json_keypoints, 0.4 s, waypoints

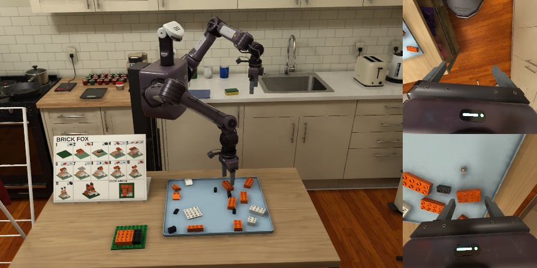R 475 -325 54, 0 -1 -100, -65 76 0, 70. L 499 118 354, 0 0 -100, 0 100 0, 110. Base. Camera 813 -1708 993, -29 85 -44, 95 31 -2
{"right": {"points": [475.5, -324.5, 174.2, 504.7, -359.5, 54.3, 445.8, -291.0, 54.0]}, "left": {"points": [499.0, 117.5, 474.3, 498.7, 182.8, 354.4, 498.7, 52.8, 354.2]}, "base": [0.0, 0.0, 0.000]}

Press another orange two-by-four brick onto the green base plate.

{"right": {"points": [474.8, -325.9, 171.5, 504.4, -360.8, 51.7, 445.5, -292.3, 51.2]}, "left": {"points": [498.6, 117.4, 474.5, 498.3, 182.6, 354.6, 498.3, 52.6, 354.4]}}
